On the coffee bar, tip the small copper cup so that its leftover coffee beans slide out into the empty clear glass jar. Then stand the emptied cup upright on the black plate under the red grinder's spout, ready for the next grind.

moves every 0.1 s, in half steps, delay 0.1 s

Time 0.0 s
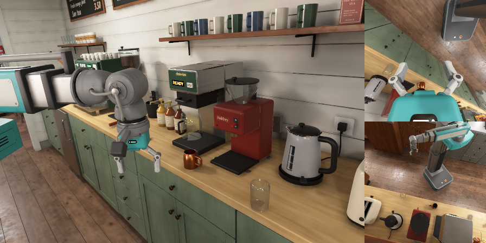C519 R470571374500600500400500508070e447522381

hold
R504500515503508500500
R513500537508520501500
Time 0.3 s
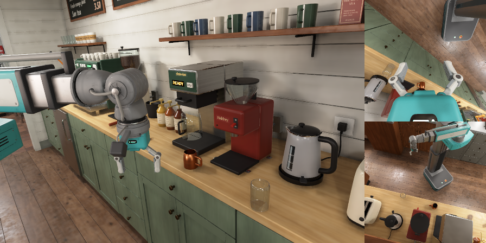C519 R470571374500600500400500509070e447522381

R524498566518536503500
R534496592525550505500
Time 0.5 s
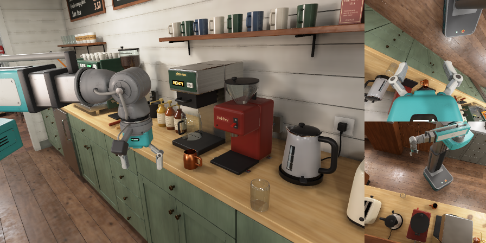C519 R472571380499600505402499519070e448522383

R538494604527556511500
R538490607527556516500
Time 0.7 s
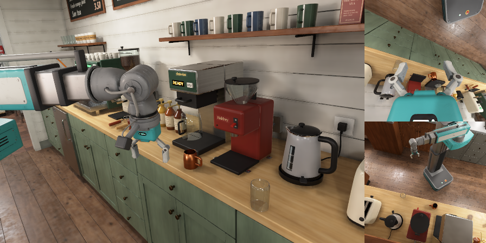C519 R476570390499599515408493538070e451522387

R539488608527556519500
R539486608528556524500
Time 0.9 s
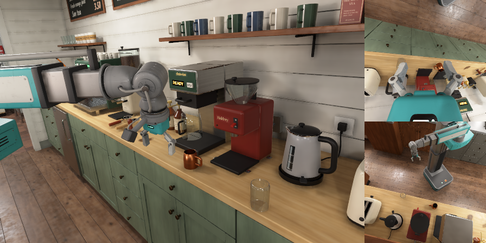C519 R480569402496597525418483555070e456522392

R538482610526556528500
R539478608524554532500
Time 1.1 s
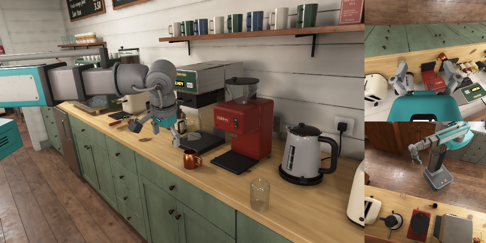C519 R484568414493593535434470569070e462522398

R539476608523550536500
R539474608522548542500
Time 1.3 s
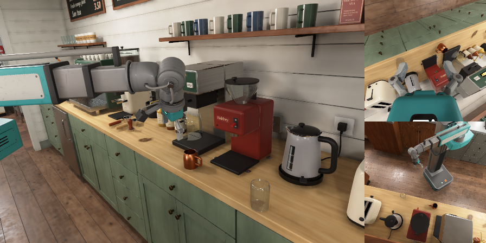C519 R488565426490589544453457577070e467522404

R538472607519546544500
R538470607516544547500
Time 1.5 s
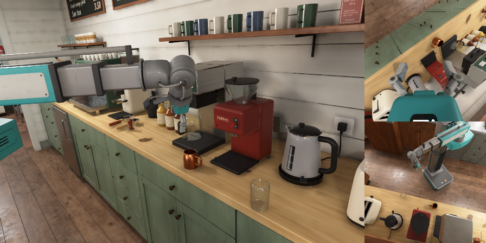C519 R493563438484584552475445580070e474522410

R538468607514542551500
R538466607511538553500
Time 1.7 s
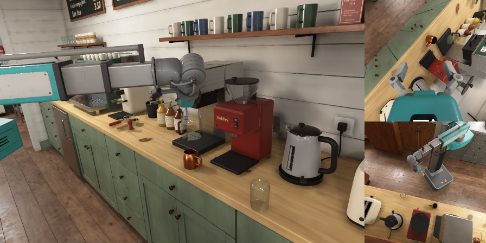C519 R496560449479578560499439579070e480522417

R538466607510534555500
R538462607507532557500
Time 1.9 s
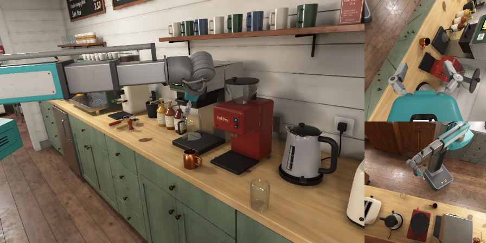C519 R500556461472571565522439576070e488522425

R537462605505530559500
R537460602502526561500
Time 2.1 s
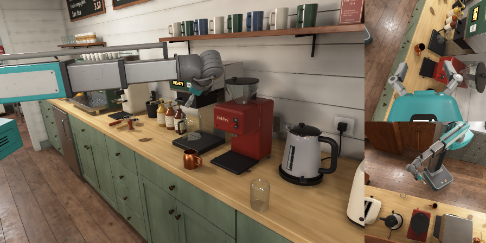C519 R504552473466563570544445571070e495522433

R537458602499524564500
R538458604496520564500
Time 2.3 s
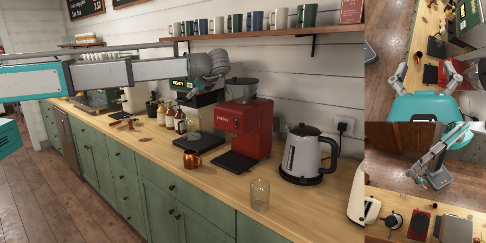C519 R508548484459554573562457566070e502522441

R533462595494516558500
R530466582495512549500
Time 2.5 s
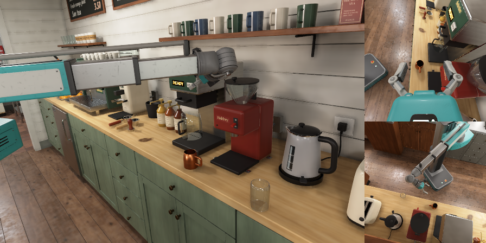C519 R512544495452546575574475562070e510522451

R522472563497508539500
R515478542498504528500
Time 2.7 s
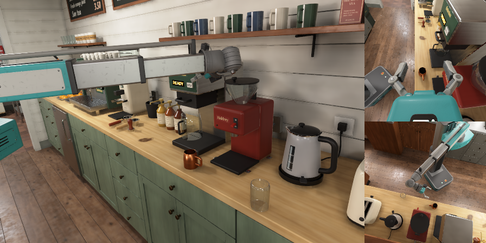C519 R515541504448539576580490560070e516522458

R508488525499502517500
R503494510
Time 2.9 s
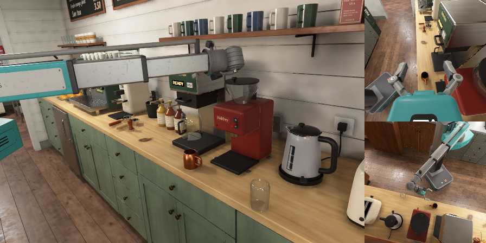C519 R516539508445535576581498559070e519522463

R501498502500500503500
hold
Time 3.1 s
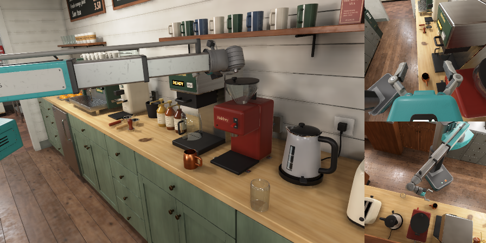C519 R517539508445534576581500559070e520522464

hold
hold
R500500500
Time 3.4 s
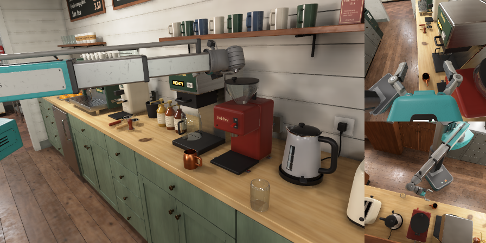C519 R517539508445534576581500559070e520522464

R500506500e500508500
R500516500e500516500
R500524500e500526500
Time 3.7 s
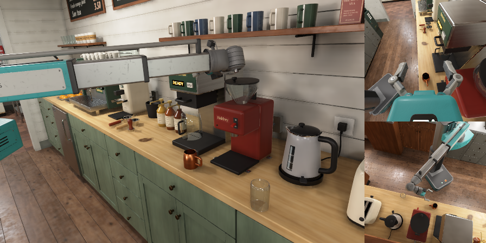C519 R517539508445534576581500559070e520522464

R500530500e500532500
R500538500e500538500
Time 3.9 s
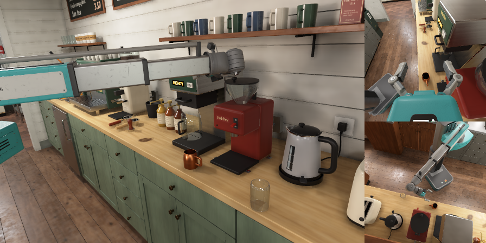C519 R517542508445534576581500559070e520525464

R500544500e500542500
R500550500e498544501
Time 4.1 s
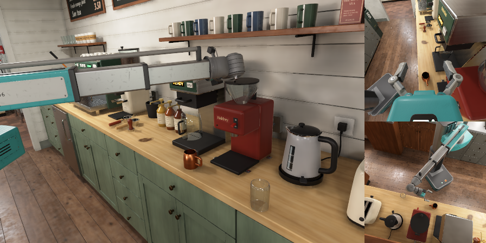C519 R517546508445534576581500559070e520529464

R500556500e498544501
R500554500e498544501
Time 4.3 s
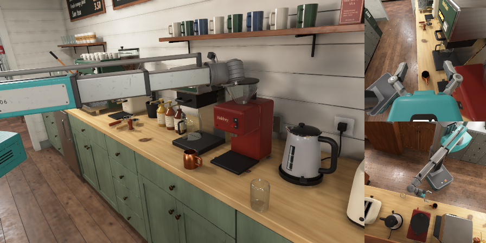C519 R517551508445535576581500559070e520534464

R500552500e498544501
R500550500e500544500
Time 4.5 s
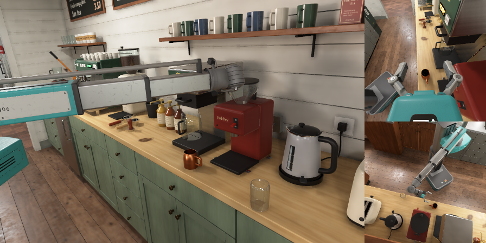C519 R517557508445536575581500559070e520539464

R500550500e500544500
R500550500e500544500
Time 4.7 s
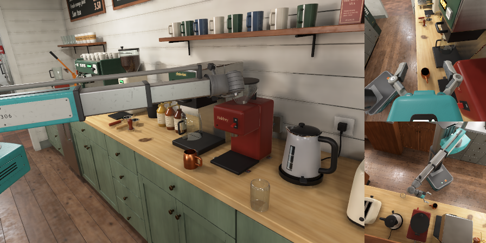C519 R517562508445536575581500559070e520544465

R500550500e500544500
R500550500e500544500
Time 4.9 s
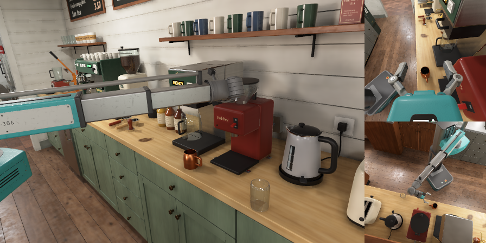C519 R517567508445536575581500559070e520549465

R500550500e500544500
R500550500e500544500
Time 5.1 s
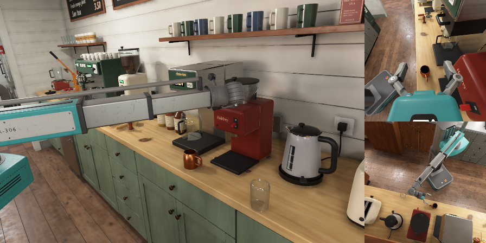C519 R517572508445536575581500559070e520554465

R500550500e500544500
R500550500e500544500
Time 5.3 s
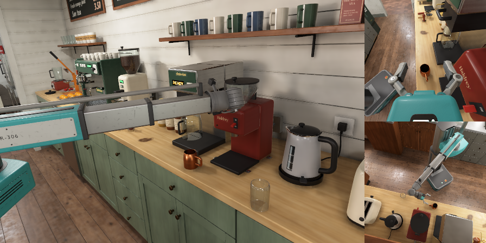C519 R517577508445536575581500559070e520559465

R500552500e500544500
R500548500e499544498
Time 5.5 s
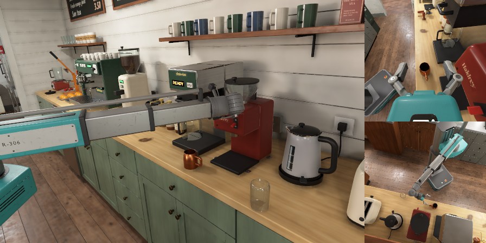C519 R517582508445536575581500559070e520564465

R500550500e499544498
R500550500e499544498
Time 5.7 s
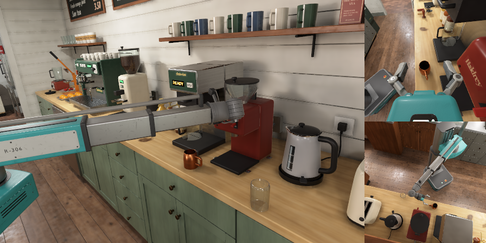C519 R517587508445536575581500559070e520569465

R500550500e499544498
R500548500e499544498
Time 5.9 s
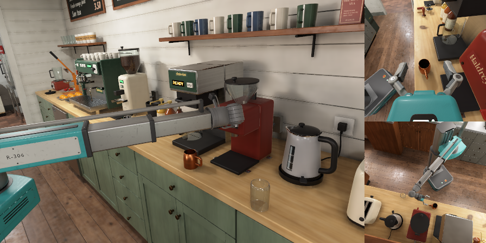C519 R517592508445536575581500559070e520574465

R500550500e499544498
R500550500e499544498
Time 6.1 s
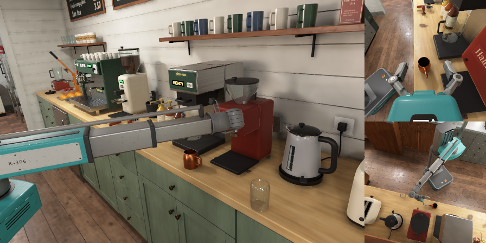C519 R517597508445536575581500559070e520579465

R500548500e499544498
R500550500e499544498
